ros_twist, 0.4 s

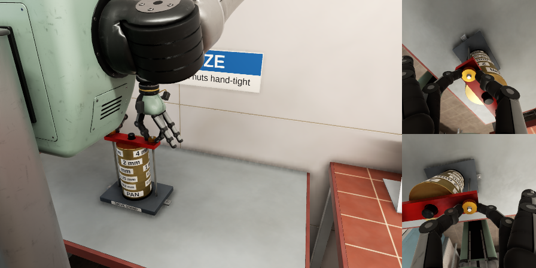R 367 -27 257, -1 1 -100, -10 -99 -1, 19, tips 0 -18 145, 23 91 139, 0 19 146, -23 94 136. L 371 128 256, 0 1 -100, 79 -62 0, 17, tips 0 18 144, 23 -94 136, 0 -17 146, -23 -95 136. Base. Camera -329 -433 650, 85 29 -43, 33 -94 1

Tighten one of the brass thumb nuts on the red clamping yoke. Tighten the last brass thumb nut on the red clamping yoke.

right_twist: {linear: {x: 0.001, y: 0.002, z: -0.001}, angular: {x: -0.03, y: 0.02, z: -1.77}}
right_gripper: {position: 0.002}
right_thumb: {thumb_x: 0.000, thumb_y: -0.002, thumb_z: 0.000}
right_index: {index_x: 0.000, index_y: -0.015, index_z: 0.009}
right_middle: {middle_x: 0.000, middle_y: 0.008, middle_z: 0.006}
right_ring: {ring_x: 0.000, ring_y: -0.021, ring_z: 0.010}
left_twist: {linear: {x: 0.000, y: 0.003, z: 0.000}, angular: {x: 0.00, y: 0.01, z: -1.22}}
left_gripper: {position: 0.003}
left_thumb: {thumb_x: 0.000, thumb_y: 0.000, thumb_z: 0.000}
left_index: {index_x: 0.000, index_y: 0.020, index_z: 0.010}
left_middle: {middle_x: 0.000, middle_y: 0.000, middle_z: 0.000}
left_ring: {ring_x: 0.000, ring_y: 0.015, ring_z: 0.010}
cmd_vel: {linear: {x: 0.000, y: 0.000}, angular: {z: 0.000}}
